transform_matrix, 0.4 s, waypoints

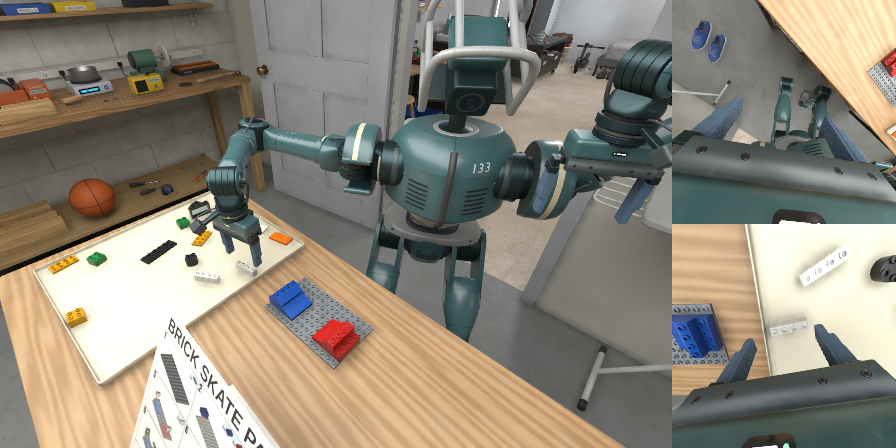R 292 -456 70, -1 0 -100, -28 -96 0, 82. L 296 192 321, 0 0 -100, 0 -100 0, 110. Base. Camera 825 -71 626, -77 -21 -60, -26 97 0
right matrix: 0.959 -0.283 -0.006 0.292 -0.283 -0.959 0.003 -0.456 -0.007 -0.001 -1.000 0.070; gripper: 0.082
left matrix: 1.000 0.001 -0.001 0.296 0.001 -1.000 0.000 0.192 -0.001 0.000 -1.000 0.321; gripper: 0.110
base: 0.000 0.000 0.000

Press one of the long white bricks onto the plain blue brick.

right matrix: 0.946 -0.323 -0.009 0.288 -0.323 -0.946 -0.002 -0.463 -0.008 0.005 -1.000 0.056
